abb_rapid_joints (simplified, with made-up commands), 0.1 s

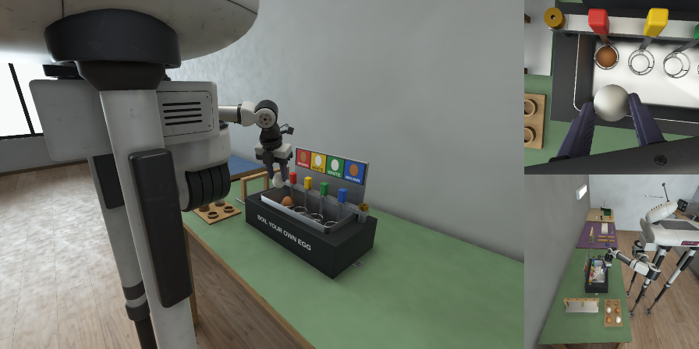R joints -94 103 76 140 89 80 -65, 591 132 994, 32 10 -94, 28 -96 0, 39. Torso joints 629. Base. Camera 46 -418 1275, 62 71 -33, 76 -66 -1
MoveAbsJ [-94.1,103.0,75.8,139.5,88.5,80.5,-64.7], v10, fine, tool0;
g_MoveTo 38.6;
Set_torso [628.9];
Set_base [0.0,0.0,0.0];

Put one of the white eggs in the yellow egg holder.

MoveAbsJ [-88.6,101.1,79.7,138.1,91.4,77.7,-57.6], v300, fine, tool0;
g_MoveTo 35.7;
Set_base [-0.1,-0.2,0.0];
